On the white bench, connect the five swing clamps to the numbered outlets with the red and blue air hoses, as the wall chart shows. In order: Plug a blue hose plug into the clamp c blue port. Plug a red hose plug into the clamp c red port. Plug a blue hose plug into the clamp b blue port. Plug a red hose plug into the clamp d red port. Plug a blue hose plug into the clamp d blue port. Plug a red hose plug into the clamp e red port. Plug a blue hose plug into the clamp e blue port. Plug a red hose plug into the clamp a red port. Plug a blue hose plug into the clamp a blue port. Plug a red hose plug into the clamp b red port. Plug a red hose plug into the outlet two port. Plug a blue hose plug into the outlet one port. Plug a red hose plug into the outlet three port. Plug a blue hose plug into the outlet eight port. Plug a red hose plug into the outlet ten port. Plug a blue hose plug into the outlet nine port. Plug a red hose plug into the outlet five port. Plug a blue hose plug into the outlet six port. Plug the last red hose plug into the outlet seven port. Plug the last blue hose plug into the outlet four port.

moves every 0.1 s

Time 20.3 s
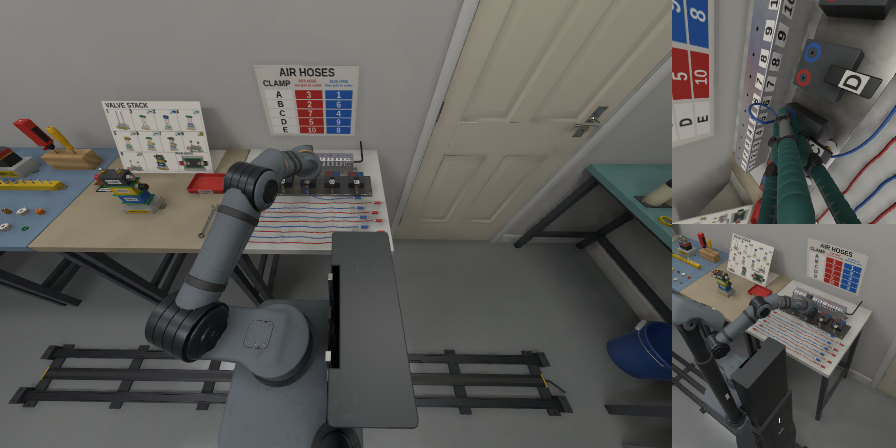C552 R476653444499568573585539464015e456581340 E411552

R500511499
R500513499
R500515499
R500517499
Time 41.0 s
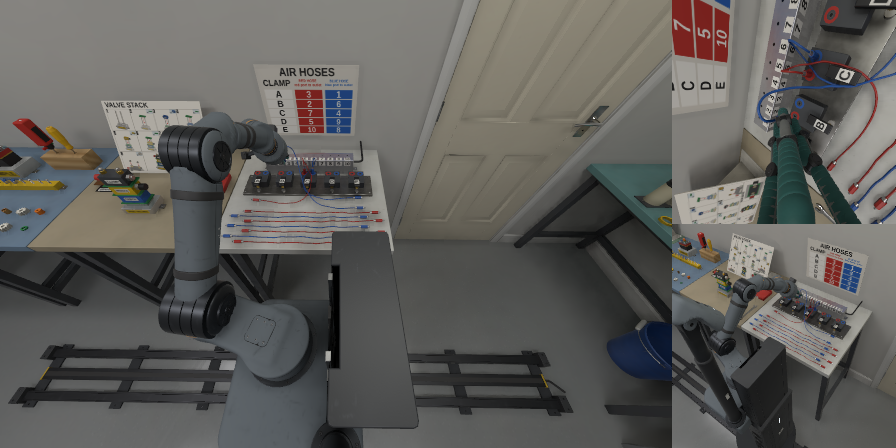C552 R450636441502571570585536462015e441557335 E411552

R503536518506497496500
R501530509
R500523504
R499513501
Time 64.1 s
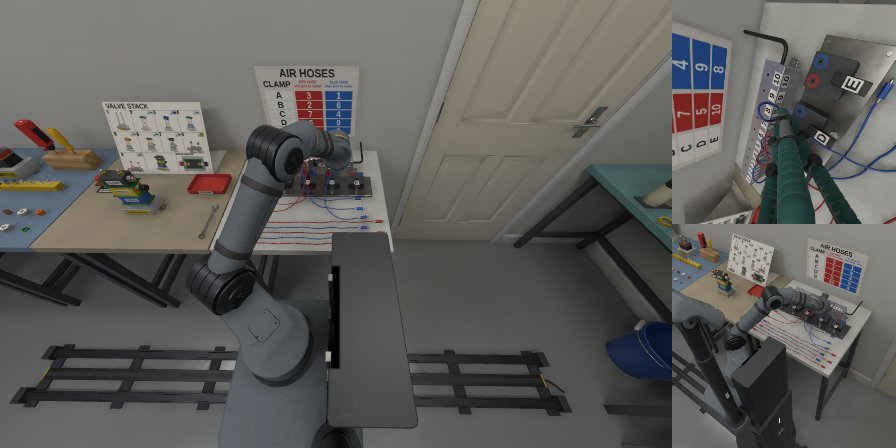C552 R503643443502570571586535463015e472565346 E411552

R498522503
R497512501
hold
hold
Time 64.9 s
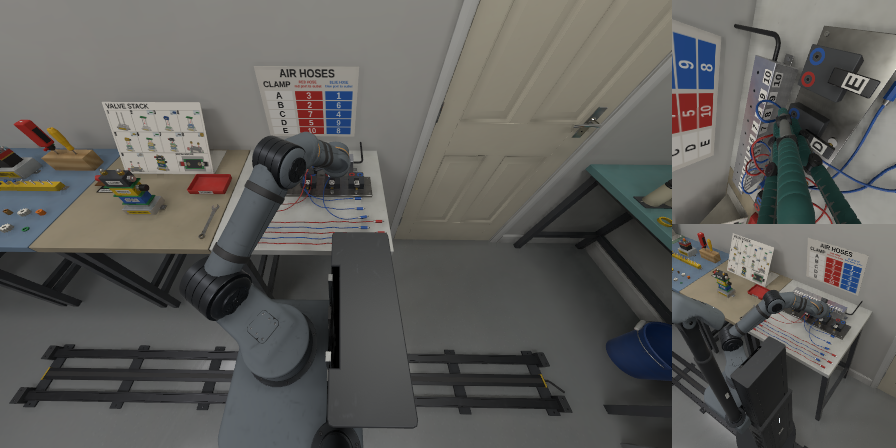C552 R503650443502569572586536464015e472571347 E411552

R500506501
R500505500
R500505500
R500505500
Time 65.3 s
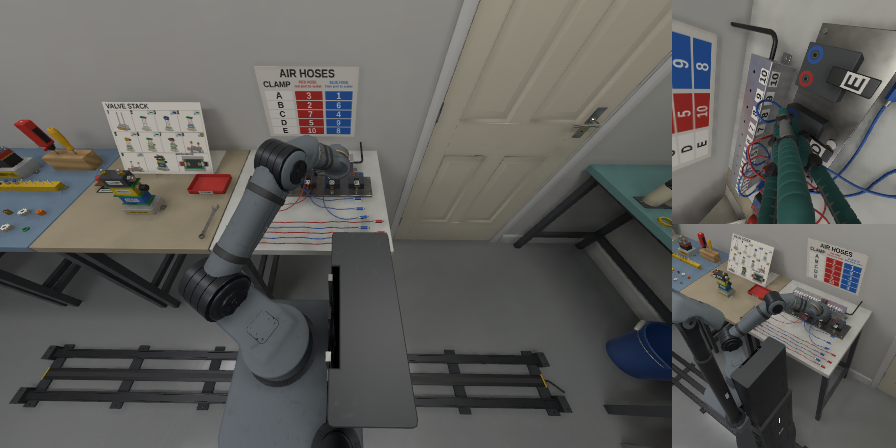C552 R503653444502569572586536464015e473573348 E411552

R500506500
R500507499
R500508499
R500510499
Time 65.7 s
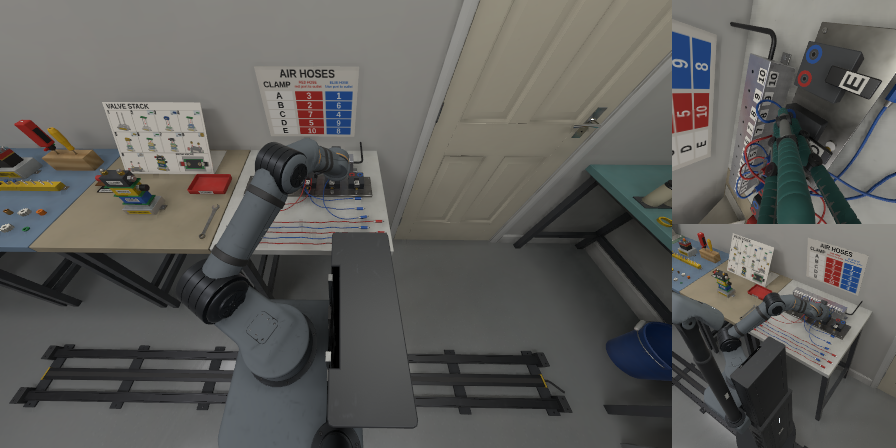C552 R503654444502568573586536464015e473574348 E411552

R500511499
R500513499
R500515499
R500516499
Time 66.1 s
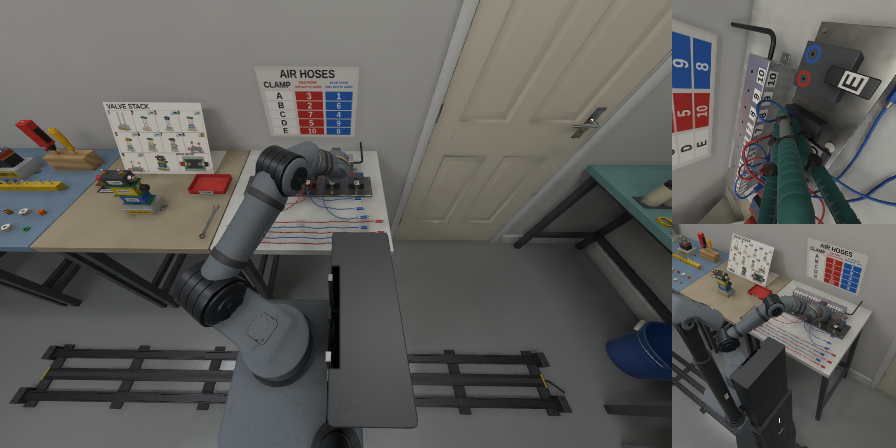C552 R503654444502567574586537465015e473576348 E411552

R500518499
R499519499
R499521499
R500502502500500500500
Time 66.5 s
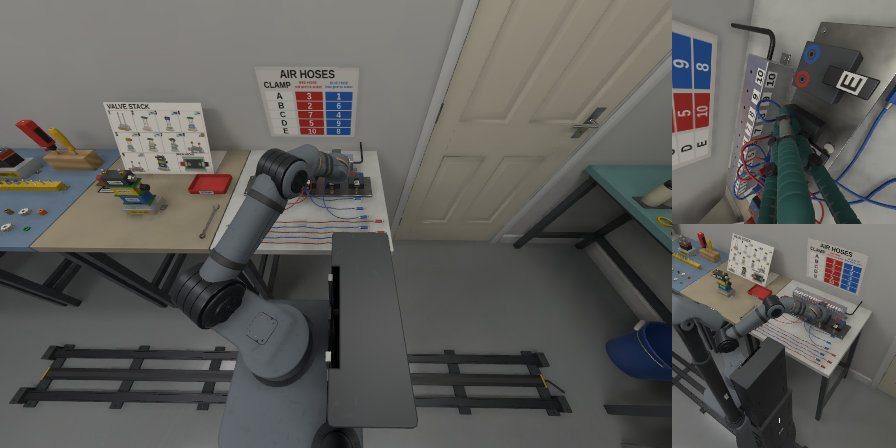C552 R503655444502566575586537465015e473577347 E411552

hold
hold
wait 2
R500502502
hold
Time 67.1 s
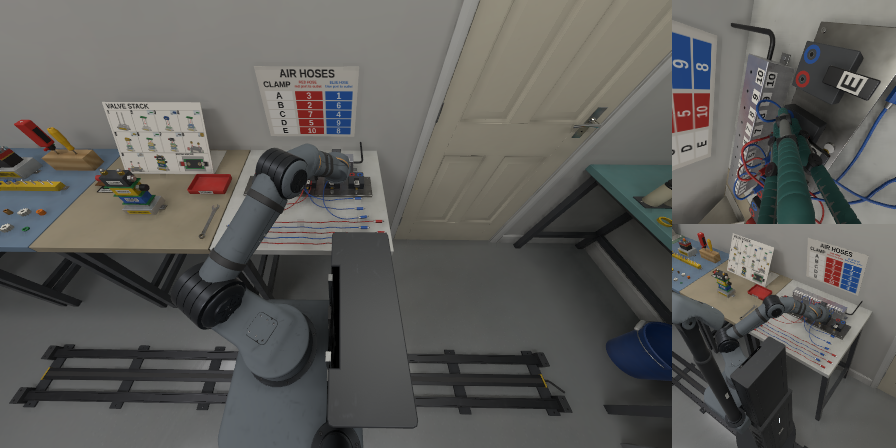C552 R503655444502566575586537465015e472577346 E411552

R500501502
R500499502
hold
R500499502500500500500
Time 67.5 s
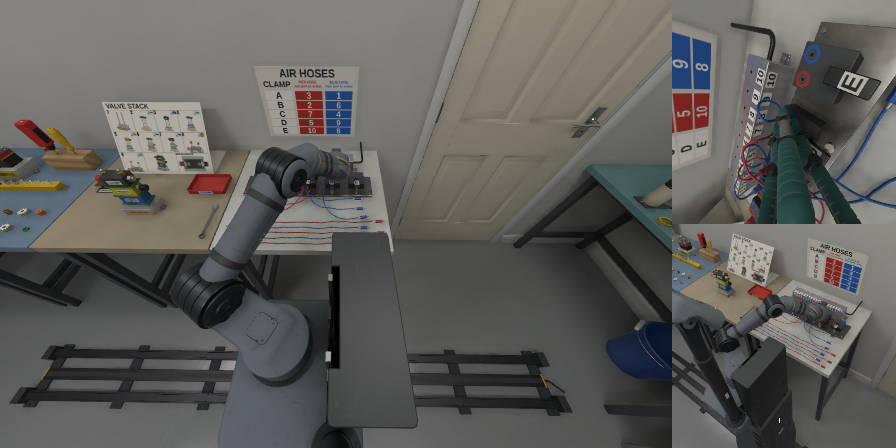C552 R503655444502567575586537465015e472577346 E411552

hold
hold
R500498502
R500495502
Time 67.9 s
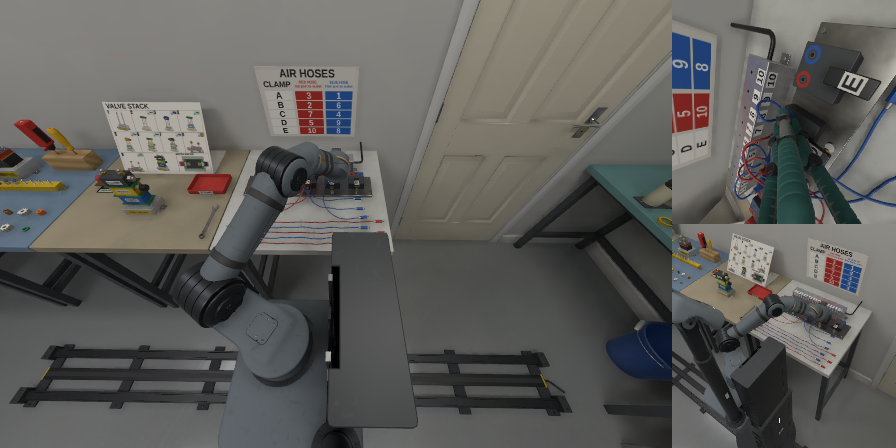C552 R503654444502567574586537465015e472576346 E411552

R500491502
R500487501501499500500
R501487500501493500500
R502495500499486500500
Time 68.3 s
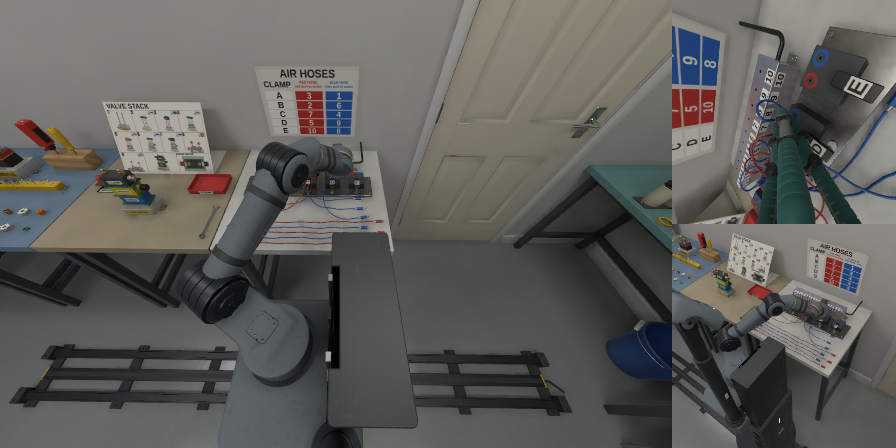C552 R503650444497567574589536471015e474574347 E411552

R503497501499483500500
R502497500499482500500
R501498499499482500500
R502500500499482500500
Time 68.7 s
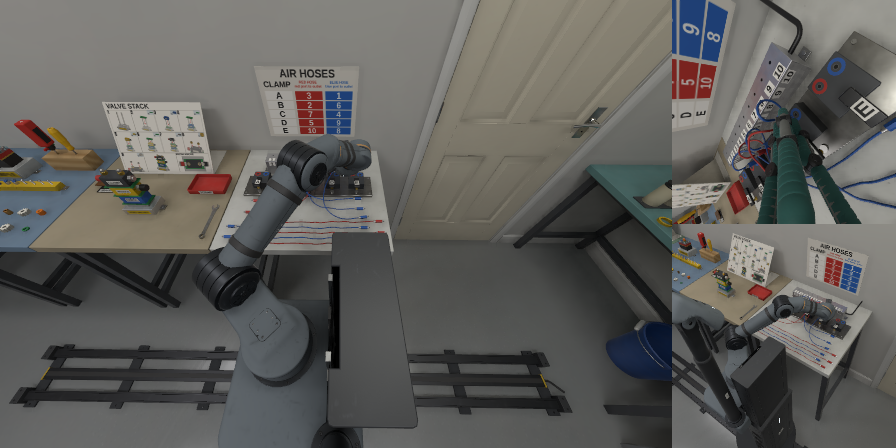C552 R504649444478569569593535494015e483575350 E411552

R502500501499482500500
R502500501500484500500
R501500500500490500500
hold
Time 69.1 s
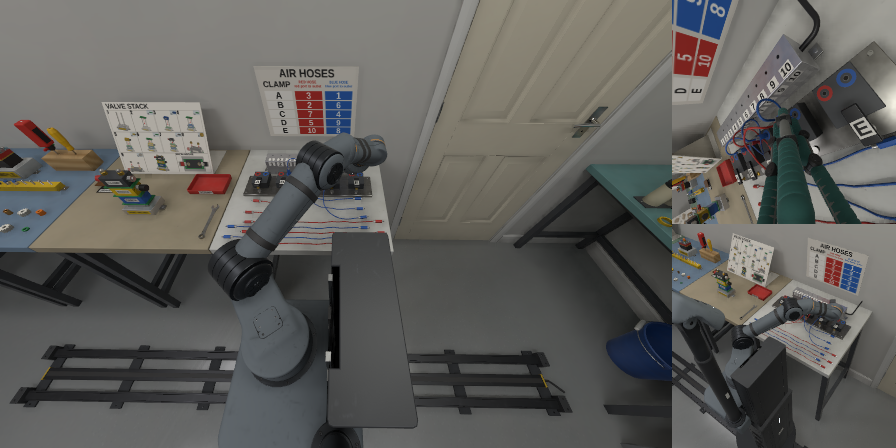C552 R504649444466569563593535512015e492579355 E411552

hold
hold
hold
hold
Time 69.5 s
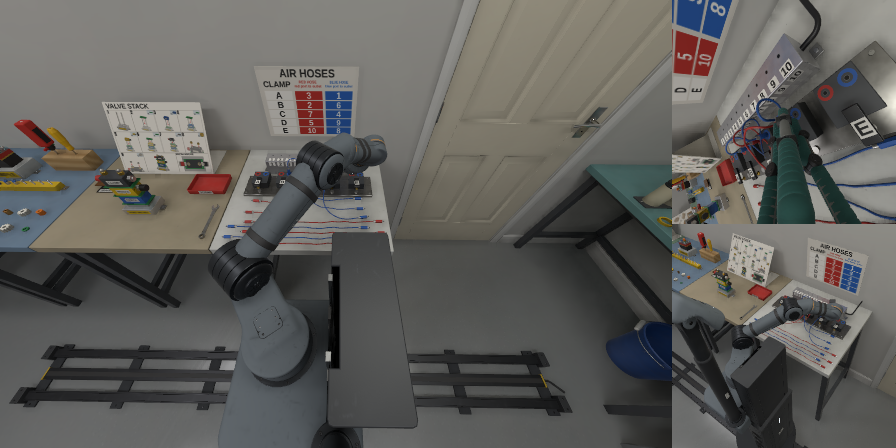C552 R504649444466569564593535512015e492579355 E411552

R500502500
R500504501
R500506501
R500506501501500500500
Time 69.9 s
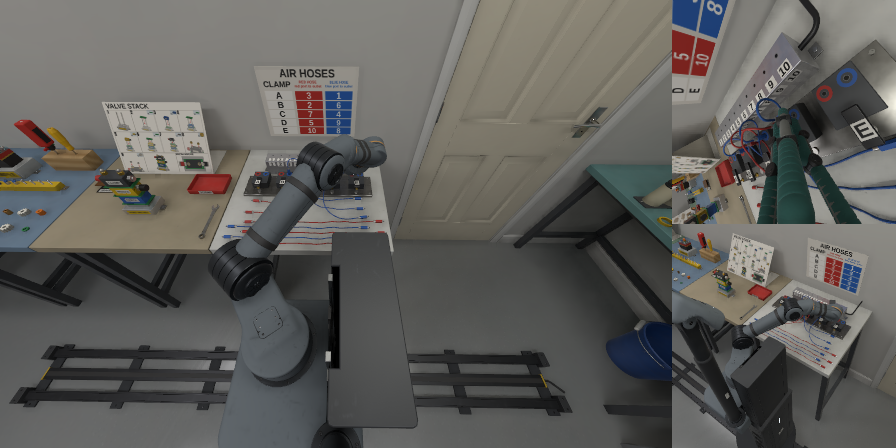C552 R504651444466569564593535512015e492580356 E411552

R500506500
R500506500
R500506500
R500505500
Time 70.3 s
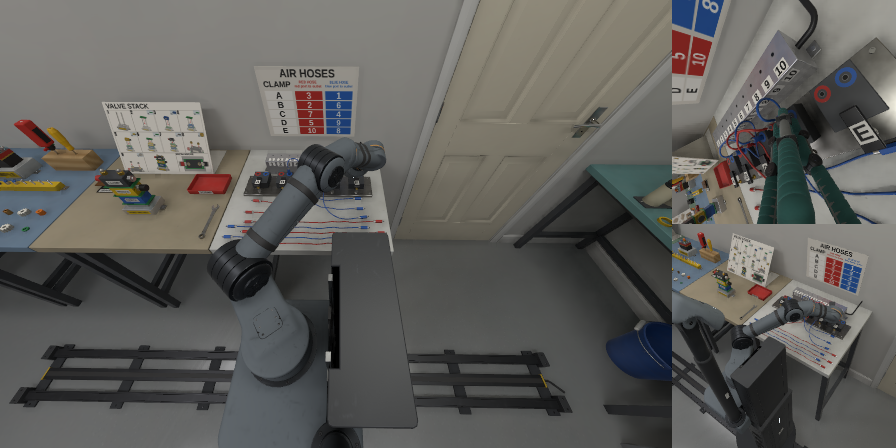C552 R504653445466569564593535512015e493582356 E411552

R500506499
R500508499
R501509499
R501511499
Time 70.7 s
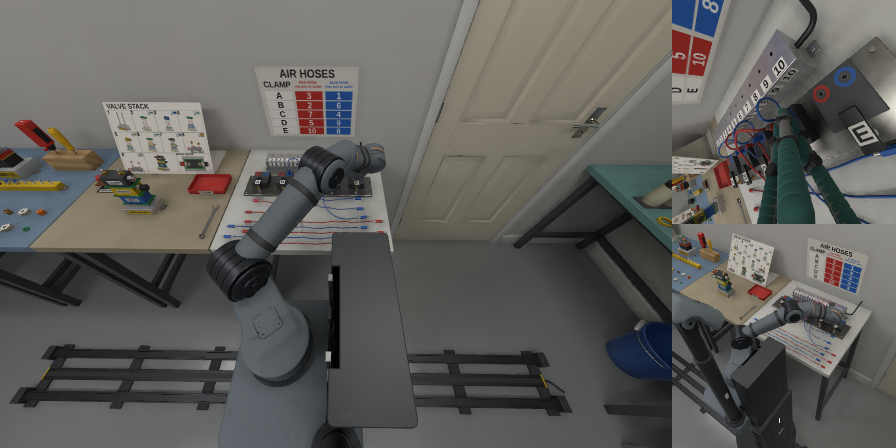C552 R505654445465567565593535513015e493583356 E411552

R501512499
R501514499
R501516499
R501518499
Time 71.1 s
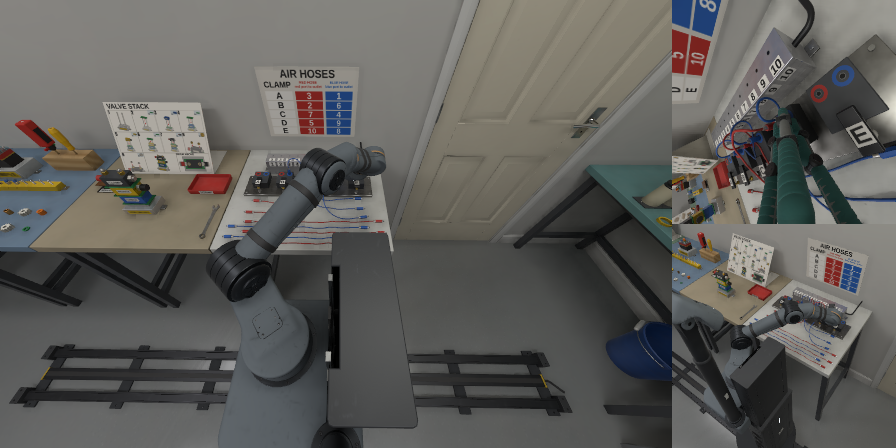C552 R505655445465567566593536513015e493584357 E411552

R500516500
R500519500
R500521500
R500502503499500500500
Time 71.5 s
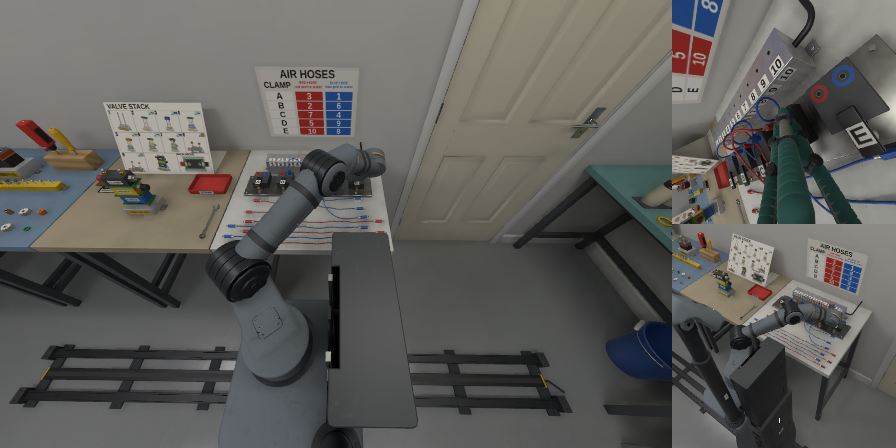C552 R505656445465566567592536514015e494585357 E411552

hold
hold
R501502501
hold
hold
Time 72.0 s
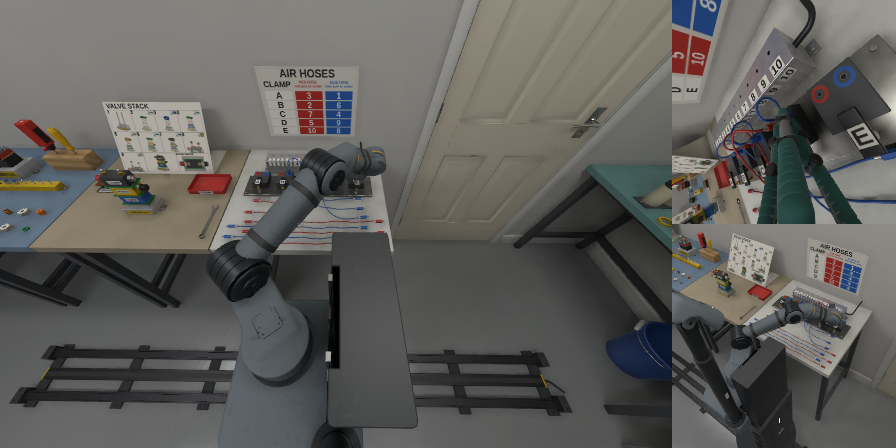C552 R504656445465566566592536513015e493584356 E411552

R501500501
R501499501
hold
hold
R501499500501500500510
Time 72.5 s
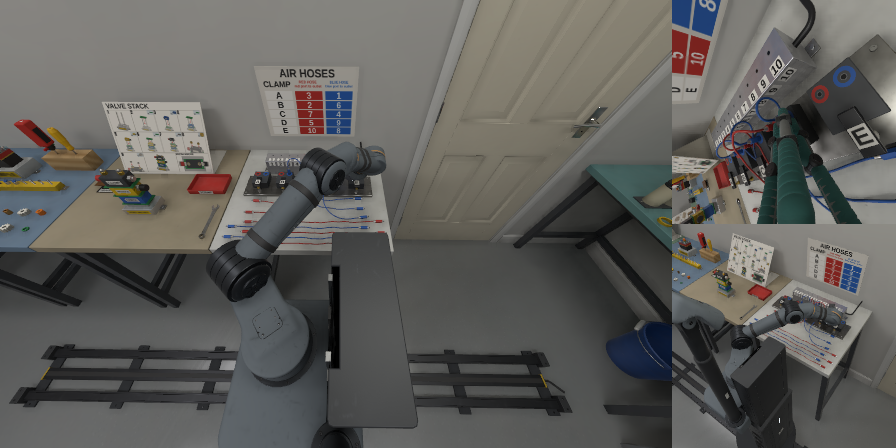C552 R504656445465567566592536513015e493584356 E411552

R500499500501500500506
hold
hold
hold
hold
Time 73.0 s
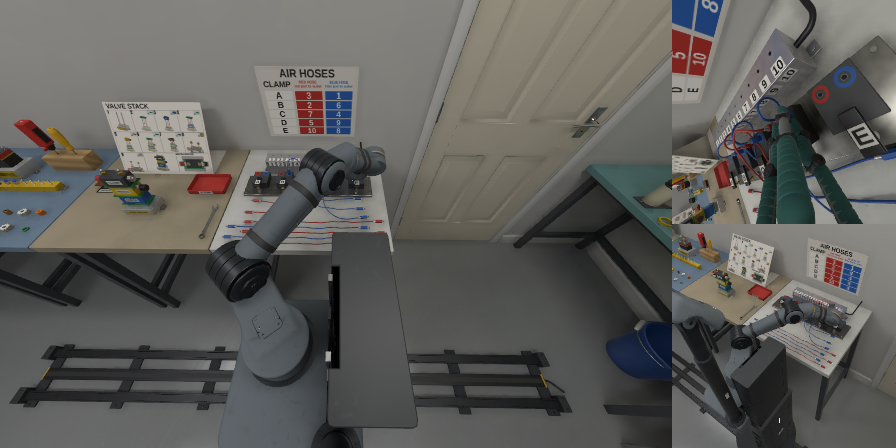C552 R504655445465566566592536513021e493584356 E411552

hold
R504494493
R507486486499501500500
R505475478497503499500
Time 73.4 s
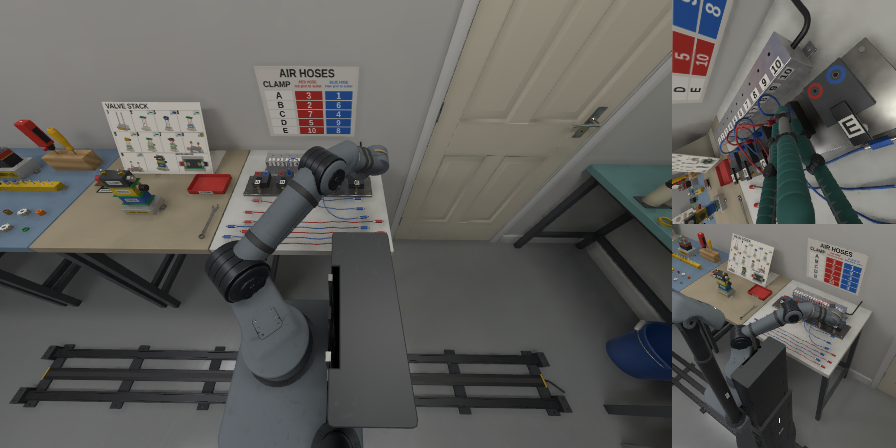C552 R506651440466567566593536512022e493581353 E411552

R498471474493505498500
R487472474486511497500
R478477477480516496500
R471480481477518495500
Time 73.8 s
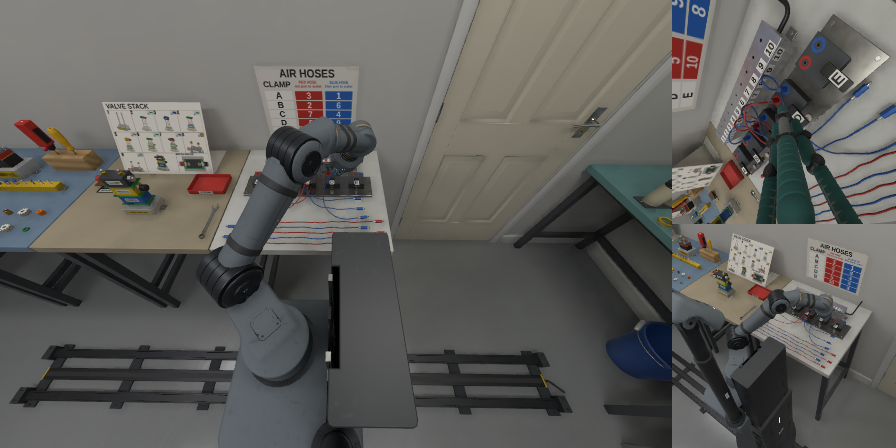C552 R500640430481581555594531487022e481565346 E411552

R470482482476519494500
R471485482476520494500
R471488482477520496500
R471491482480521502500
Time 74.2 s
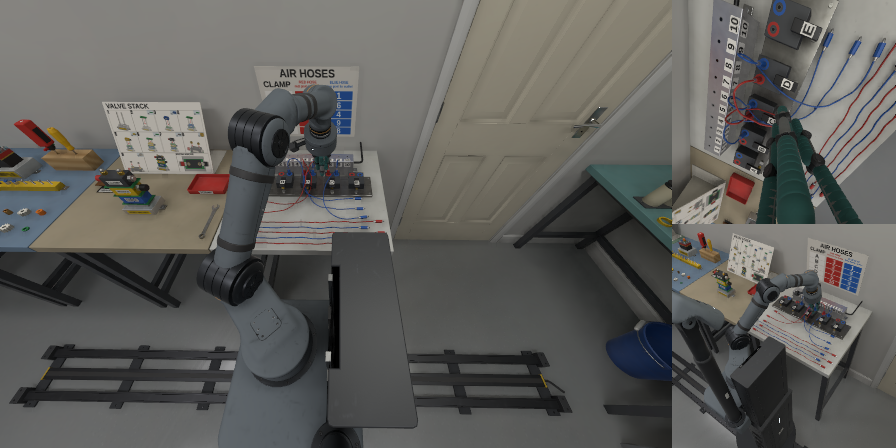C552 R487633422498596528586516452022e466557347 E411552

R470496481483523508500
R471500481485524512500
R470502481486523514500
R470504481486523515500
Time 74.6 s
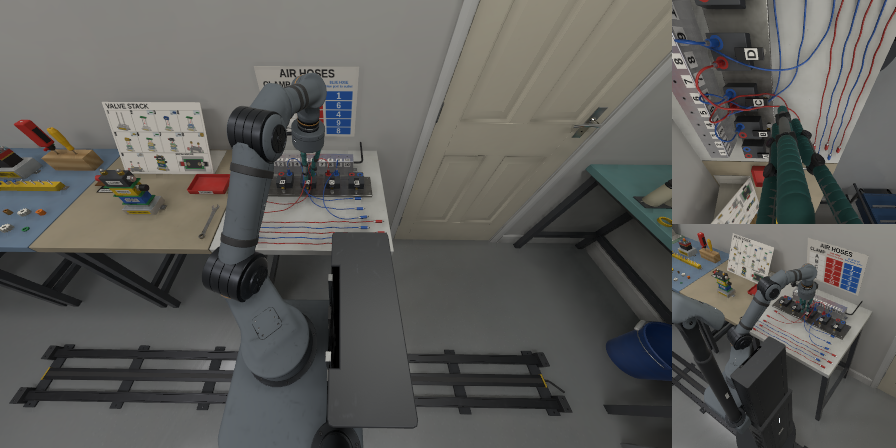C552 R474633413487599509561516422022e463557351 E411552

R470505482486524514500
R470507482486524514500
R471509481486523514500
R472510482486523514500
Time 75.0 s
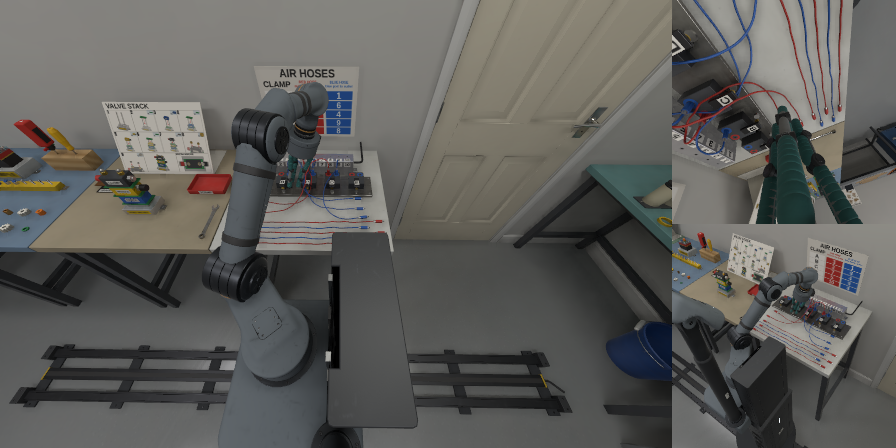C552 R462637405467595498527507404022e464559352 E411552

R472511483486523514500
R473513483486523514500
R474514484487523514500
R474515485487523514500
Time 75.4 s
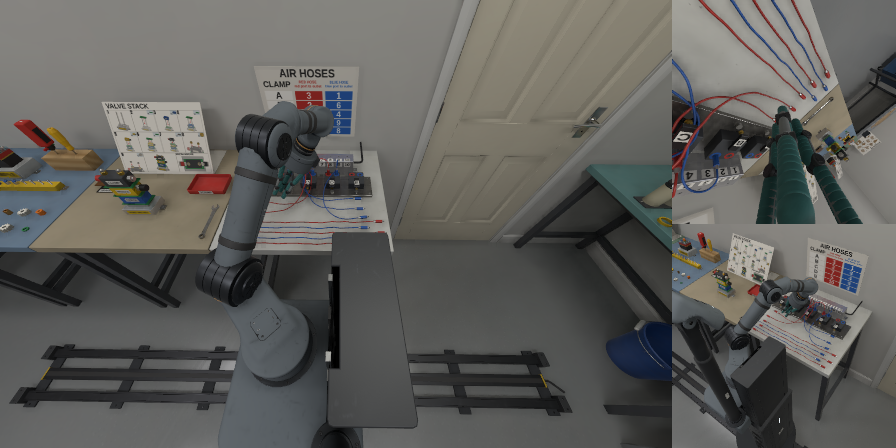C552 R450642398447584495492489401022e466562351 E411552

R474517485487523513500
R473520485487523513500
R473522485488521512500
R474523485492514508500
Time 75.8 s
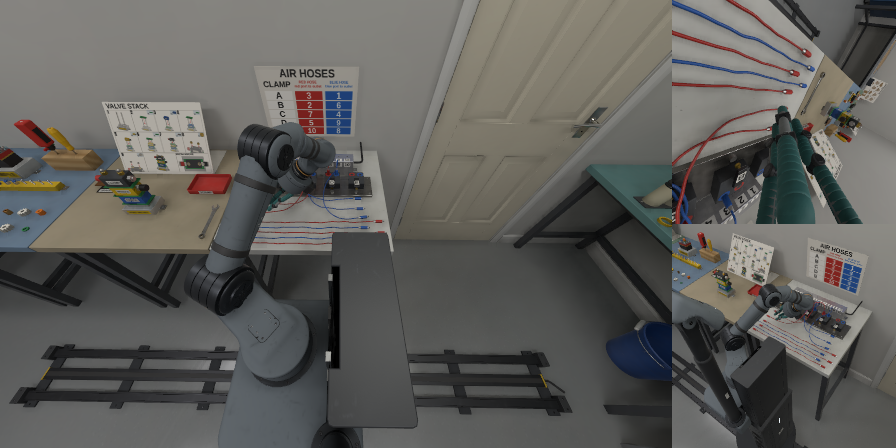C552 R438651392431572500466467412022e466565349 E411552

R475524486496506503500
R479520489
R486514493
R494506497
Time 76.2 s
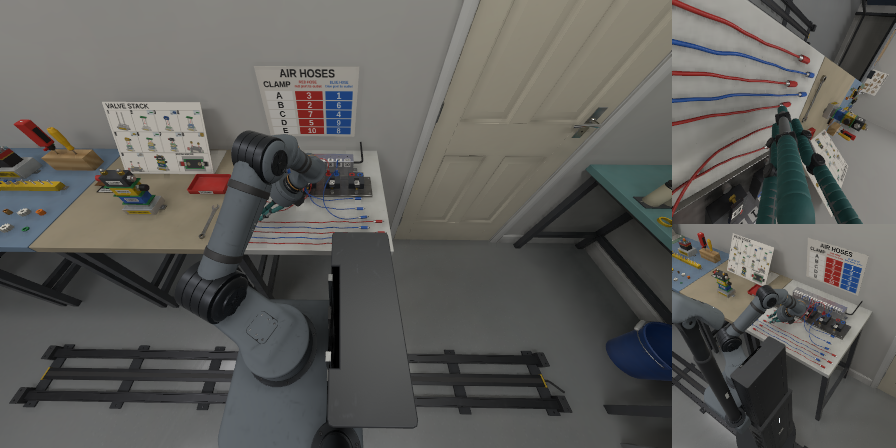C552 R430659388430571501464465414022e463568347 E411552

R499502499
hold
hold
R485506501
R471513501501499501500
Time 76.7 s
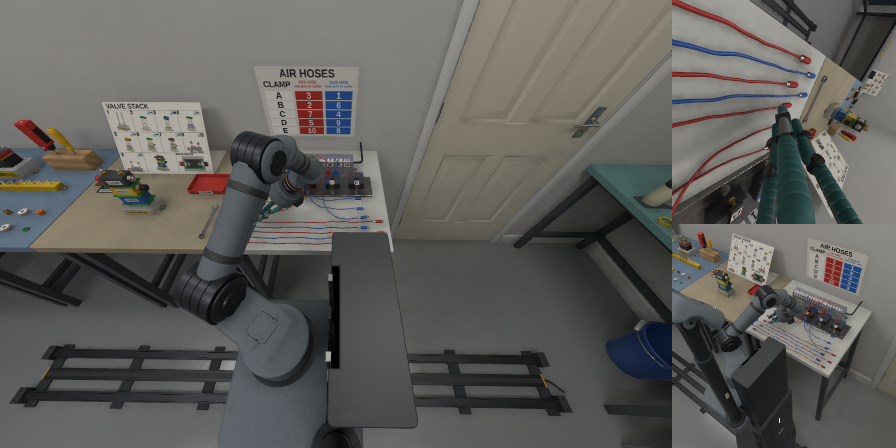C552 R428660388430571501464465414022e461568347 E411552

R469516500
R479515500
R490512500
R496509500
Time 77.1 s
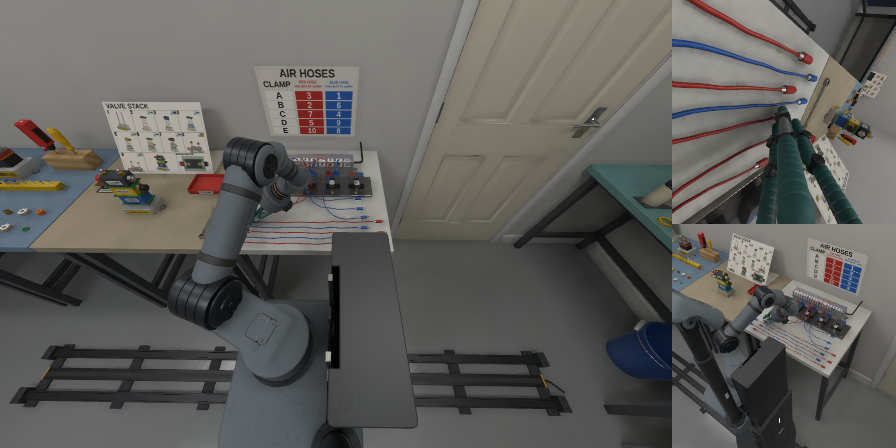C552 R418667388429571500465465413022e456572349 E411552

R499506500
hold
hold
R499503501500500500479
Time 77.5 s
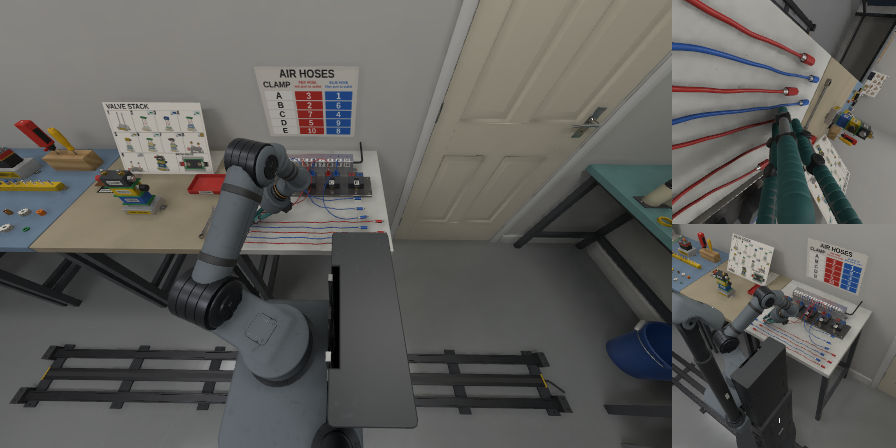C552 R418667388429570500465465413021e456573350 E411552

hold
R499503501501500499500
hold
hold
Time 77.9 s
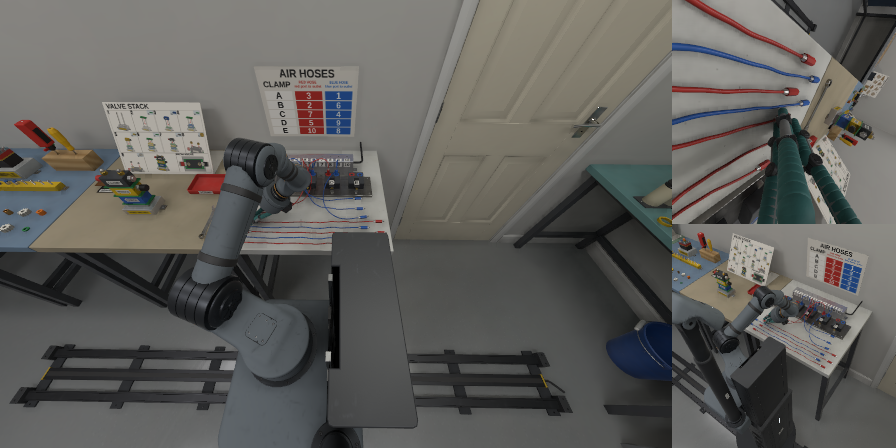C552 R418667388429571500465465413015e456573350 E411552

hold
hold
hold
R499491501
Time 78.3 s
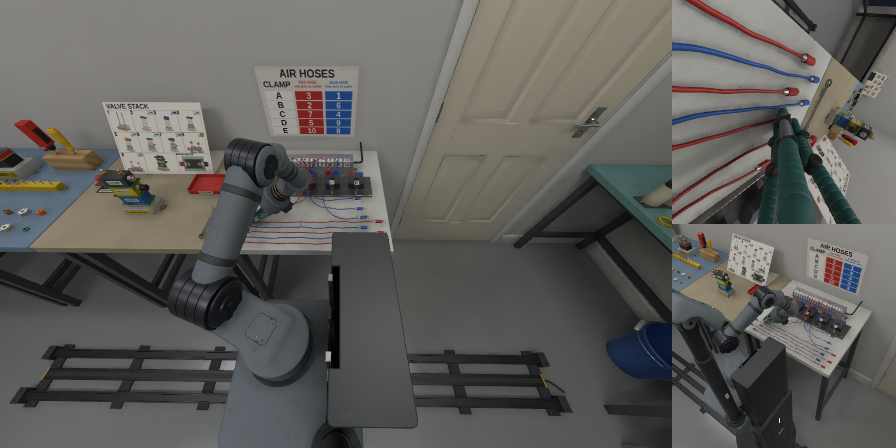C552 R418667388429571500465465413015e456573350 E411552

R501480502
R510469502502497498500
R522463504506494495500
R538463508511489489500
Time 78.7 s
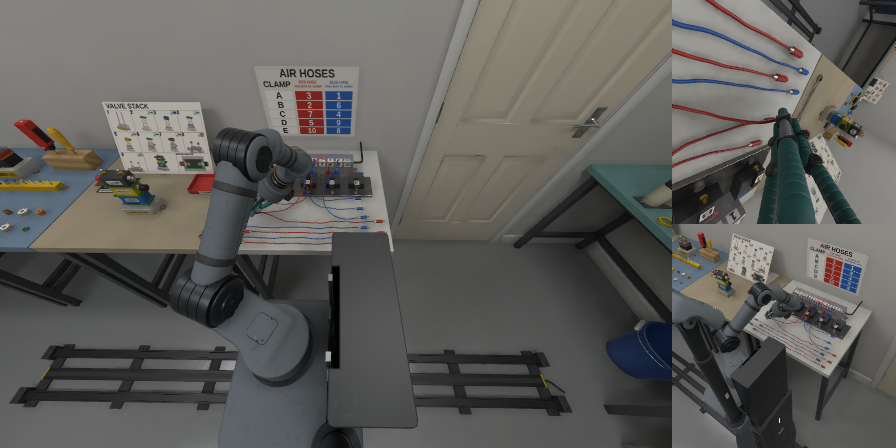C552 R425653389434575502468474409015e456564345 E411552

R550466511515484484500
R556471512517482482500
R558475512518481481500
R561478513519481481500
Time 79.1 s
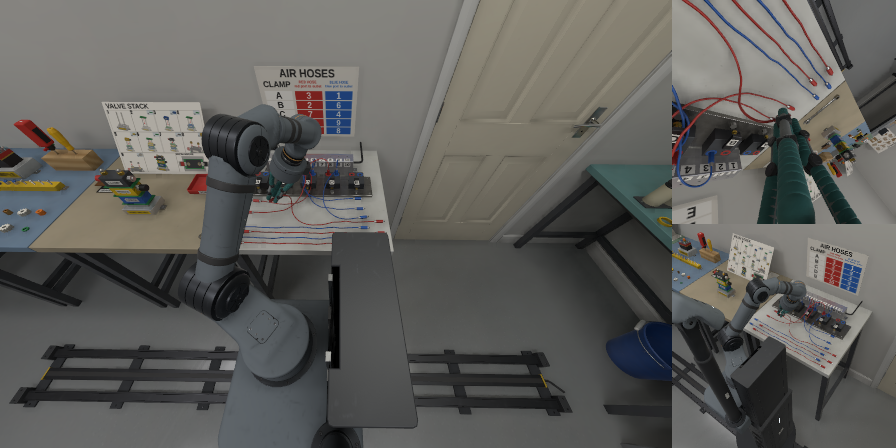C552 R448641394455589509491505401015e458555338 E411552

R562481513519482481500
R563485513518482481500e506495486
R564488513518482481500
R563491513518482481500
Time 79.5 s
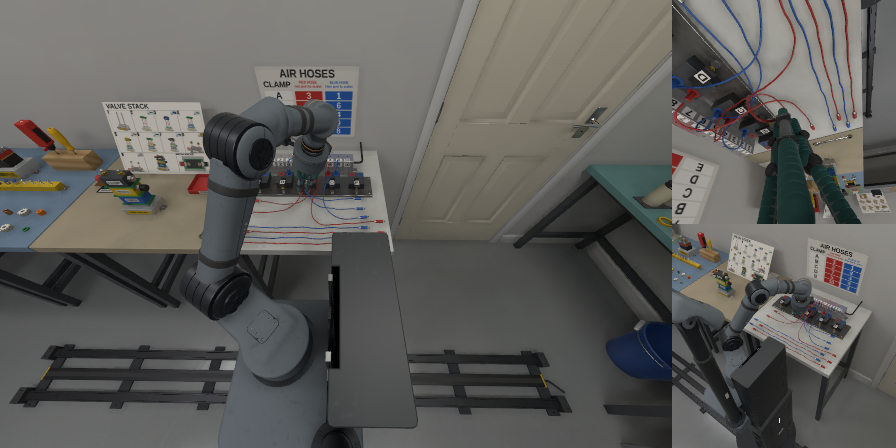C552 R476635400477594525523530407015e462553334 E411552

R564492514519483481500
R563493517519483481500
R561494521519483481500
R557495530519483481500
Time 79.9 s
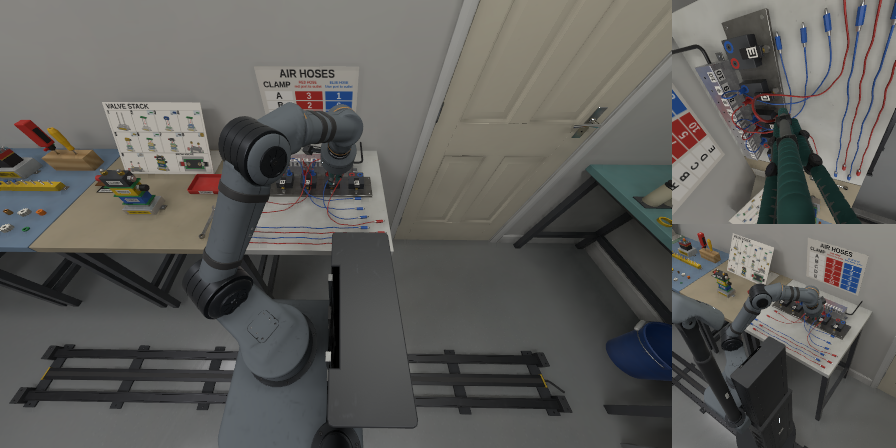C552 R503632408493588546556542428015e468553331 E411552

R552495539519483481500
R540496549519483481500
R527499556519483482500
R515511558516487486500
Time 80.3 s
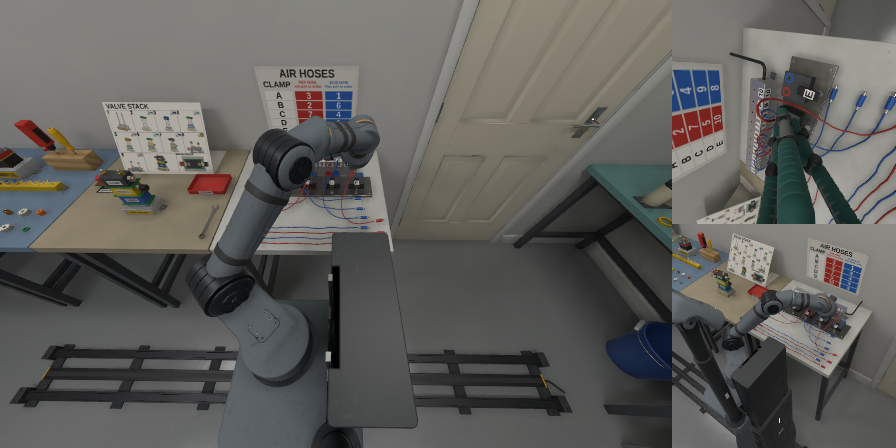C552 R519631429500575567582538457015e477562337 E411552

R508524554511492490500
R503533538506497495500
R500536520
R498530507502500500500
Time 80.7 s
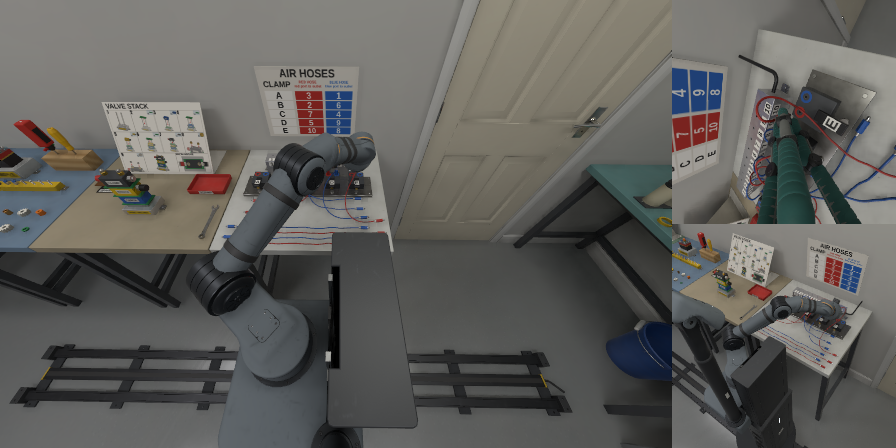C552 R520645443501570571586536464015e482575347 E411552

R498522502
R498513501
hold
hold
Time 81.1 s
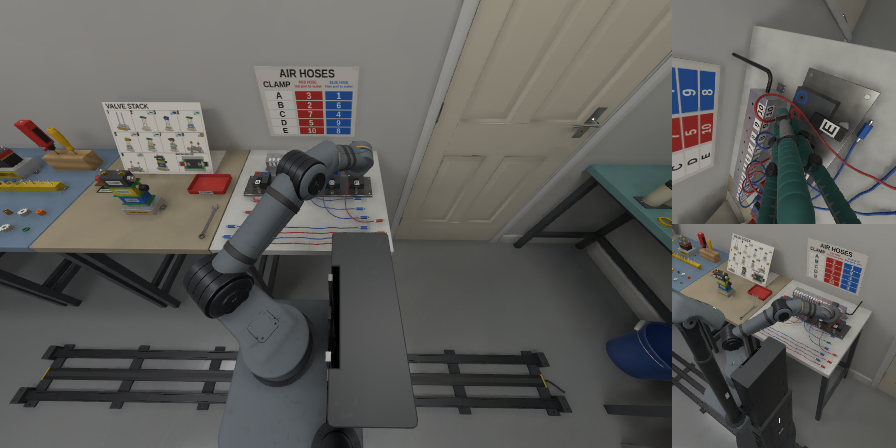C552 R520649443501569572586536464015e482580348 E411552

hold
R499501500
R499504500
R500506500
R500506500
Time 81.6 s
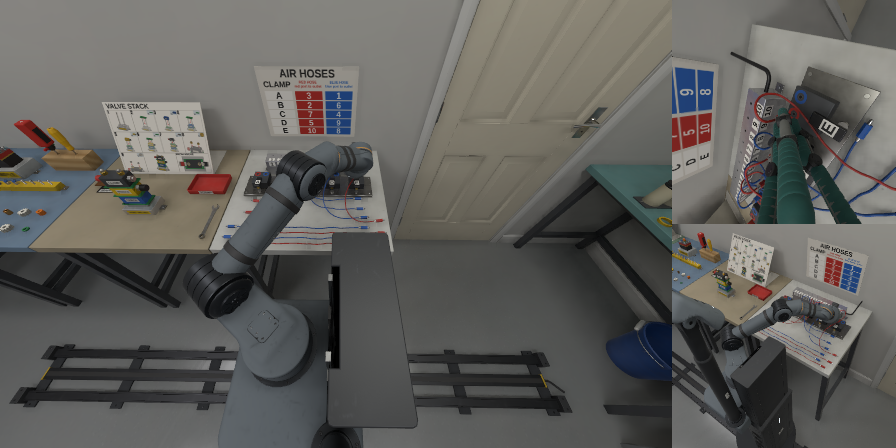C552 R520651443501569572586536464015e482580348 E411552

R500506500
R499505500
R499505500
R500505500
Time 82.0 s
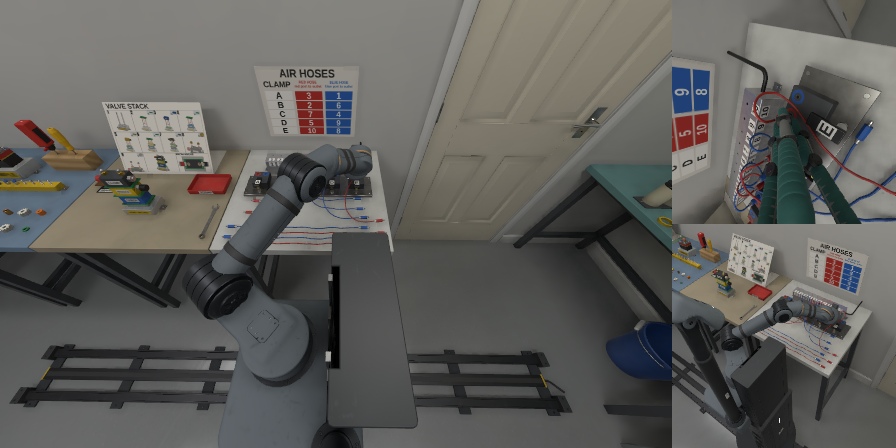C552 R520653443501569572586536464015e482582348 E411552

R500506500
R500508500
R500510499
R500511499
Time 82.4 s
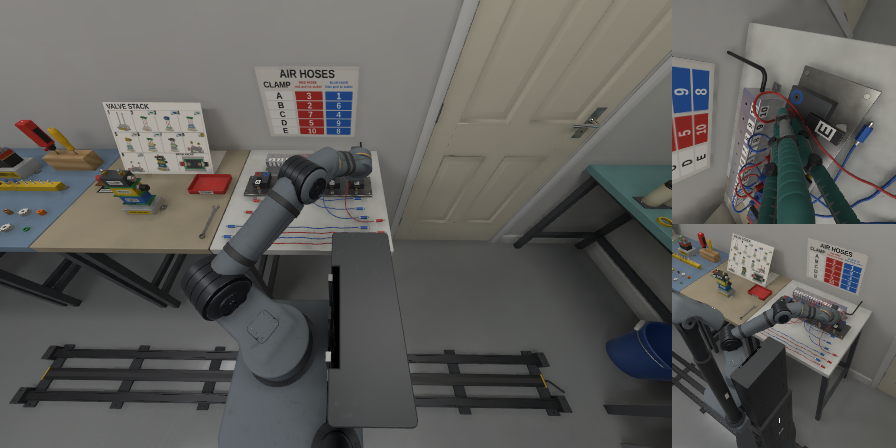C552 R520654443501568573586536465015e483583348 E411552

R500513499
R500514499
R500516499
R500518499
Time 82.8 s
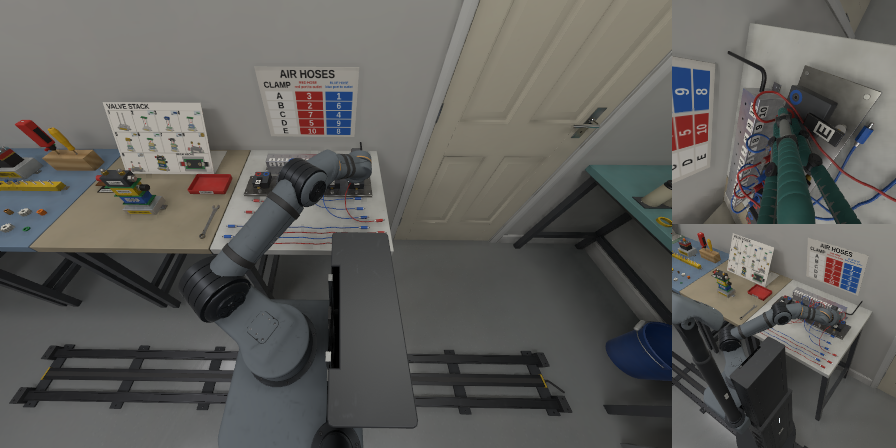C552 R520655444501567574586537465015e483585348 E411552

R500520499
R500519500
R499521500
R500502502499500500500
